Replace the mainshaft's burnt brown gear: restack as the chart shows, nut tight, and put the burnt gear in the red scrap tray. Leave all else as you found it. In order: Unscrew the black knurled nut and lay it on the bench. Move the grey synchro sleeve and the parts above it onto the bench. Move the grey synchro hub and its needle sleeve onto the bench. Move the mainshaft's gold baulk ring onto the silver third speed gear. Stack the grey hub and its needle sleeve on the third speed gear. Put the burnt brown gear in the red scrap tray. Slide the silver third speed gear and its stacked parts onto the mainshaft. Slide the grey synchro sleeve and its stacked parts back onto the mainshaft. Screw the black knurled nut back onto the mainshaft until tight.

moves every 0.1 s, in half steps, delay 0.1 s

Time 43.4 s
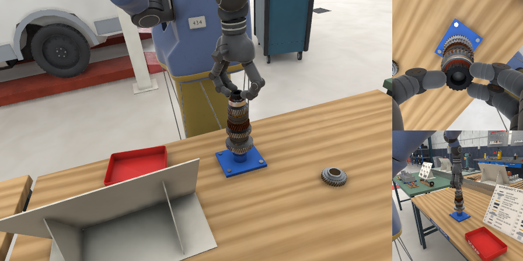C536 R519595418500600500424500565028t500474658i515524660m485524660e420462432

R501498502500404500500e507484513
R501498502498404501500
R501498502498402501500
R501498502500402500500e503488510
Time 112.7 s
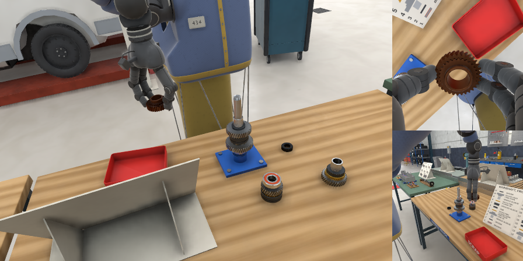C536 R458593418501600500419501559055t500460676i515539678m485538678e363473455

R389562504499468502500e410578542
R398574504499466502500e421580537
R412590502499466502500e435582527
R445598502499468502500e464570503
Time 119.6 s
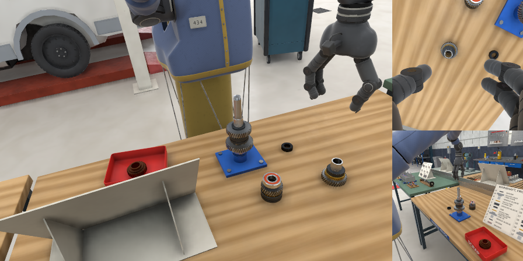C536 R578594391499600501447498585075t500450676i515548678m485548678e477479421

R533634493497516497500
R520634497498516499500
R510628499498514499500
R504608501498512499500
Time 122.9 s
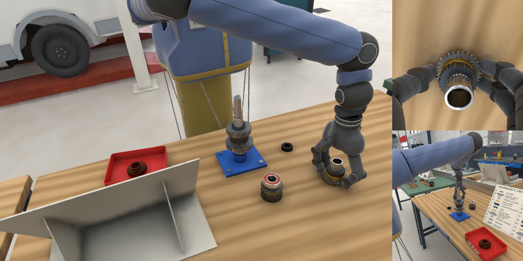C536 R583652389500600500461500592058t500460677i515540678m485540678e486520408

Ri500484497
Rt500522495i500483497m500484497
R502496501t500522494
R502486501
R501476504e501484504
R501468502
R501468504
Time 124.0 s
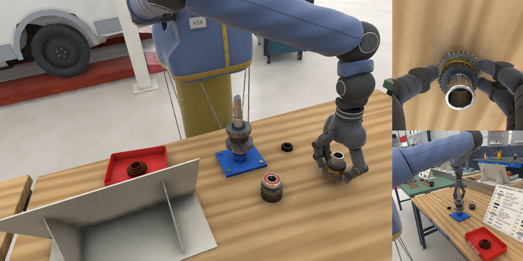C536 R583647389500600500461500592055t500461676i515539678m485539678e485515409

R501492502
R501482502
R501468502
R501446504
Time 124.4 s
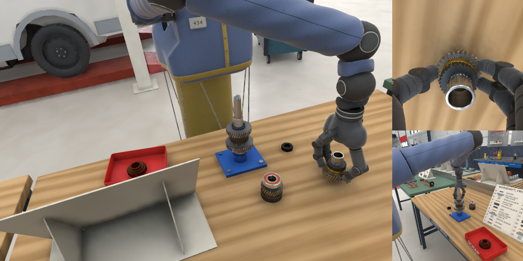C536 R583646389500600500461500592055t500461676i515539678m485539678e485515409

R499426504
R495406505
R488394509
R473394515e467436515
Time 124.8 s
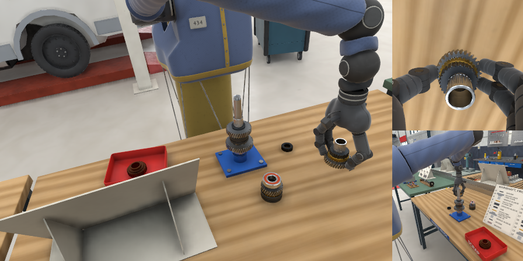C536 R583632389500600500461500592055t500461676i515539678m485539678e482506411

R460398521e456436515
R449406526e446440514
R443410529e439444514
R442412530e438448514
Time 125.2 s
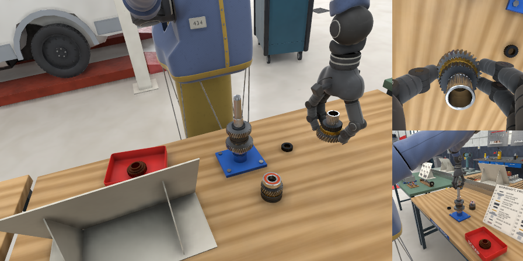C536 R575611393500600500461501592055t500461676i515539678m485539678e471492414

R440412530e437444520
R438414533e443424535
R436416533e440424540
R429424537e430442533
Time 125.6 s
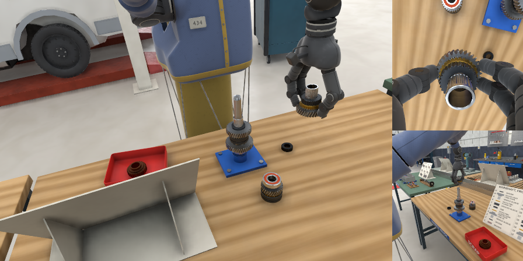C536 R561594399501600500461501592055t500461676i515539678m485539678e457478419

R421436539e422462526
R415452539e415474522
R410468544e410484519
R407482547e407492516
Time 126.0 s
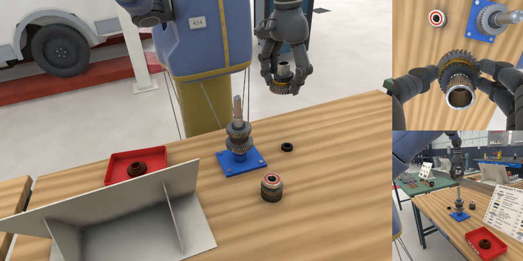C536 R544581406501600499461501592055t500461676i515539678m485539678e439467425

R407496547e409502515
R418508542e420510510
R432518534e436514506
R458520521501500502500
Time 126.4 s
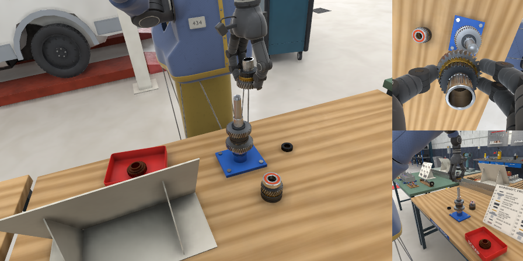C536 R525580415501600499461501592055t500461676i515539678m485539678e419467429

R482518511
R498508507
hold
hold
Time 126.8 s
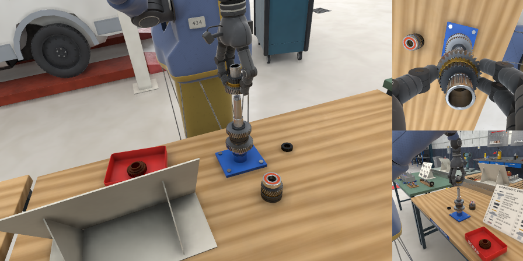C536 R519585418500600500461500592055t500461676i515539678m485539678e414469428

hold
R501506502
R500520500
R500536500
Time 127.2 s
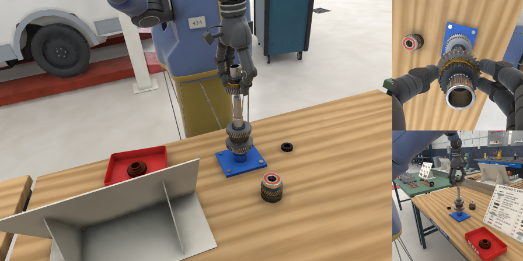C536 R519585418500600500461500592055t500461676i515539678m485539678e414469428

R502546501
R501542504e506526482
R501530504t500521495i500482496e503518487
R501520504e499516490
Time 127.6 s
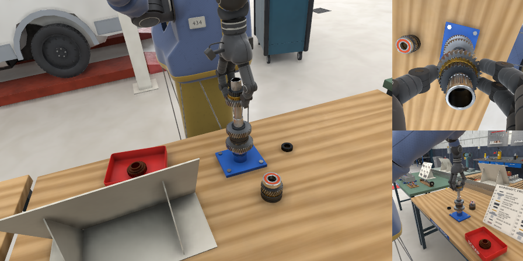C536 R518595418500600500461500592055t500461676i515539678m485539678e415475424

R501518504e499518490
R501520504e501518489
R502524501e503520489
R502524501e501520489
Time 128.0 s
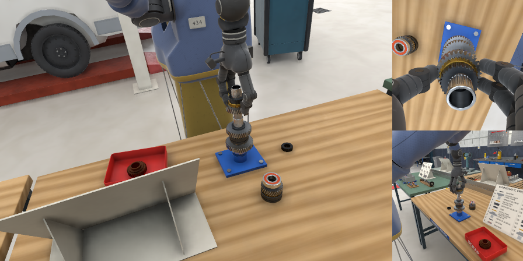C536 R518601418500600500461500592055t500461676i515539678m485539678e416478422

R501520504e499518490
R501508504e498510494
Re498504499
hold
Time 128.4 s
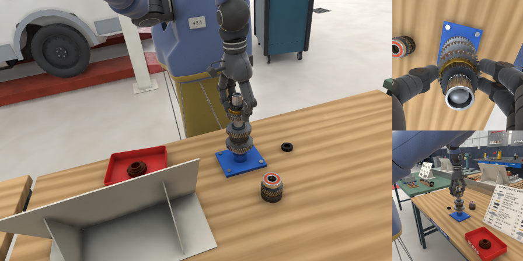C536 R518606418500600500461500592055t500461677i515539678m485539678e417481420

hold
R502496501
R502502501
R501504502
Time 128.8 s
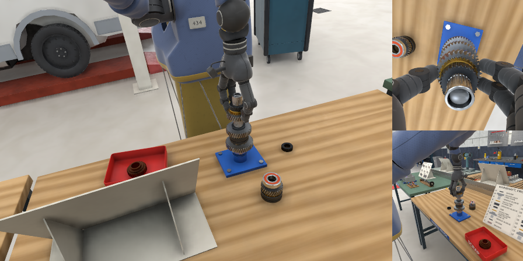C536 R519607418500600500461500592055t500461677i515539678m485539678e417481420

R501506504
R503510503
R502514501
R501518502
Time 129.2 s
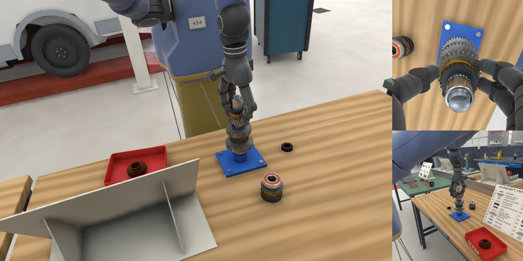C536 R519610418500600500461500592055t500461677i515539678m485539678e418482419

R501520504
R501516504
R501508502e501508496
R501502502e499504498
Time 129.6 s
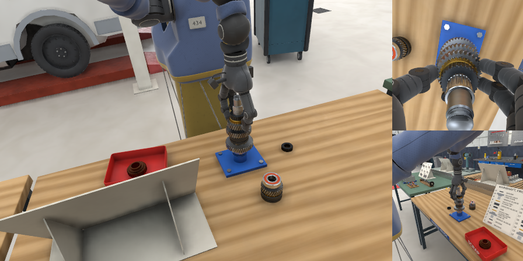C536 R519615418500600500461500592055t500461677i515539678m485539678e419486417

Re498504499
hold
hold
R501498502500498500500t500511498i500491498m500492499
R501496502t500499500i500499500m500499500
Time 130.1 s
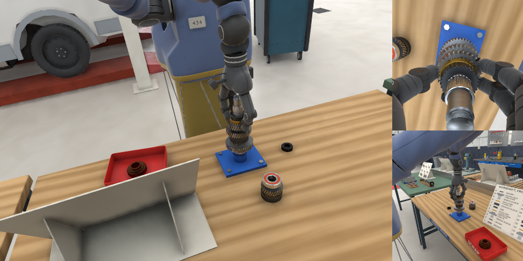C536 R518615418500600500461500592055t500461677i515539678m485539678e419486417

R501496502500500500500t500499500i500501500m500501500
R503496503500502500500t500498500i500503500m500503500
Rt500497500i500504500m500504500
Rt500492500i500508500m500508500
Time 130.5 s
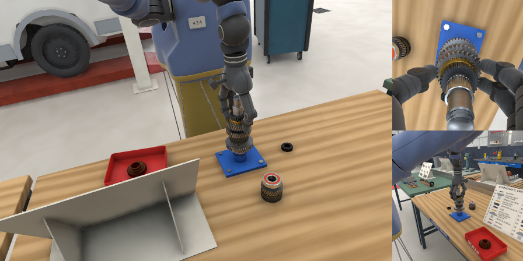C536 R518615418500600500461500592060t500459677i515541678m485541678e419486417

Rt500492500i500506500m500506500
Rt500495500
R501498502i500501500m500501500
hold
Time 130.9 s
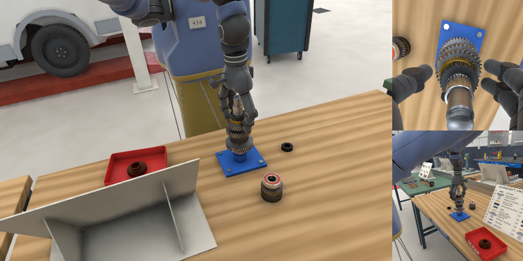C536 R519615418500600500461500592074t500451677i515548678m485548678e419486417

hold
hold
R501480502t500502500i500498500m500499500
R501458502t500507499i500495499m500495499
R503434503t500503500i500498500m500498500e488462524
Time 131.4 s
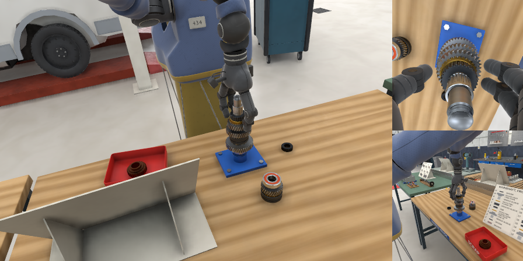C536 R518612418500600500461500592073t500452677i515547678m485547678e418485417

R503416503t500499500
R503406503t500497500
R502406501
R509410487500504500500e495456530
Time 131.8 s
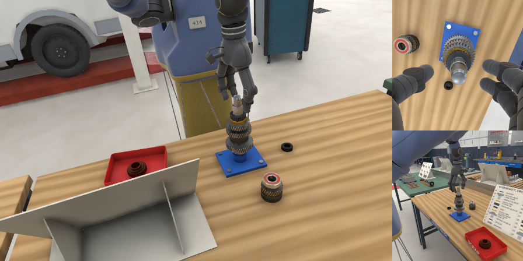C536 R518595418500600500461500592070t500453677i515545678m485546678e415476423

R516416467501512502500e508460525
R532440432501526502500e533478506
R545470404500538500500e559476503
R551506386500546500500e574492489
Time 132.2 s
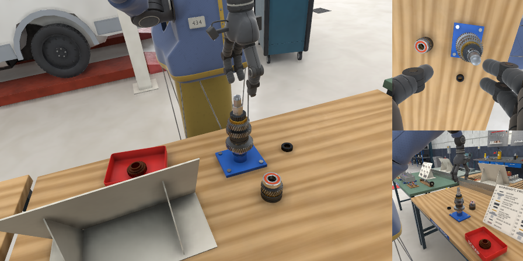C536 R523580407500600500474500597070t500453676i515545678m485546678e417468428

R551532386498552501500e572526467
R541570405498558501500e559562448
R529604428498562501500e543582441
R518626456496560499500e527594444
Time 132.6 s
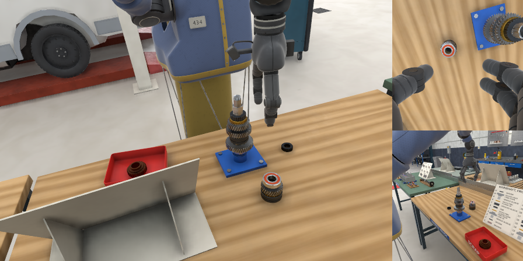C536 R533590385499600502513498599070t500453676i515545678m485546678e433471423

R512632474496554499500e515598447
R508628490496548499500e510594452
R506618498498542499500
R503588503498530499500e495584466
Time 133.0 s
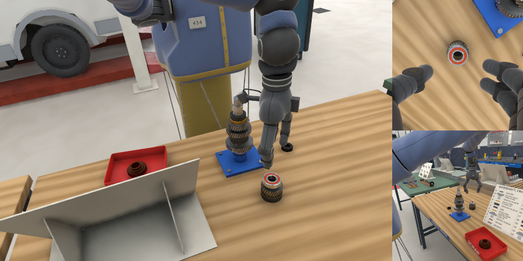C536 R535617379499600501550500587070t500453676i515545678m485546678e438490412

R501556504498518499500
R501524504
R501506504
hold
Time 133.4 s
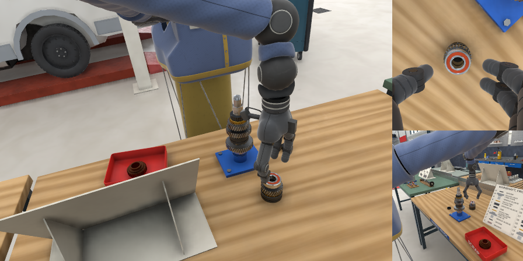C536 R535628379500600500560500580070t500453676i515545678m485546678e438502407

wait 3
R501498502
R501498502
hold
R501498502
hold
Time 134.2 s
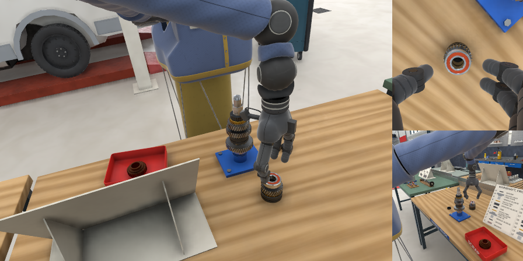C536 R535628379500600500560500580070t500453676i515545678m485546678e437502407

hold
R501514502500502500500
R501532502
R501558502
R502574501
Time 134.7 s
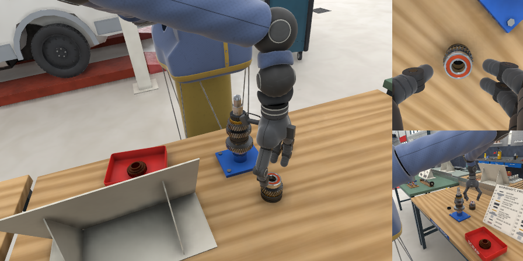C536 R535633379500600500560500580070t500453676i515545678m485546678e438505406

R501580502e514554484
R501570502e515544488
R501548502
R501528504
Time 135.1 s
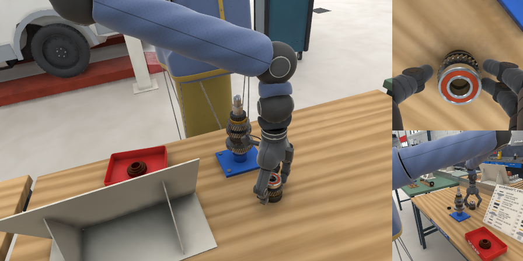C536 R535650379500600501560500580070t500453676i515545678m485546678e440514403

R501510504
hold
hold
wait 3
R502496501
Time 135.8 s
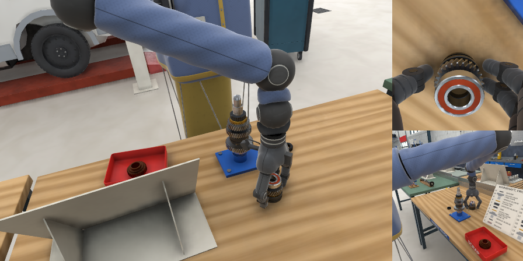C536 R535652379500600500560500580070t500453676i515545678m485546678e440517403

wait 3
Rt500505500i500495500m500495500
hold
Rt500505500i500495500m500495500
Rt500505500i500495500m500495500
Rt500505500i500495500m500495500
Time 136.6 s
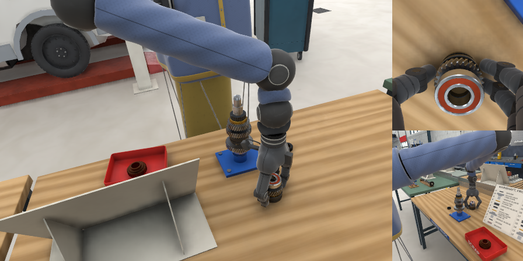C536 R535652379500600500560500580061t500457676i515541678m485541678e440517403

Rt500505500i500495500m500495500
Rt500505500i500495500m500495500
Rt500505500i500499500m500500499
Rt500508498i500493498m500494498
Rt500517496i500486497m500486497
Rt500524492i500480494m500480495
Ri500481495
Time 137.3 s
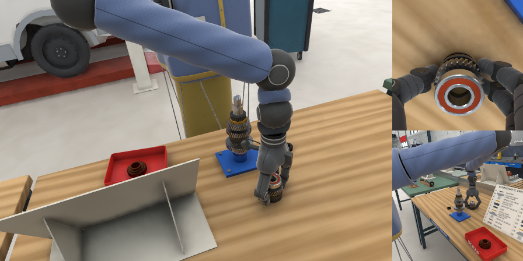C536 R535652379500600500560500580049t500464676i515536678m485536677e440517403

Rt500525492i500480495m500480495
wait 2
R501486502
R501470502
R502442501
R503418503
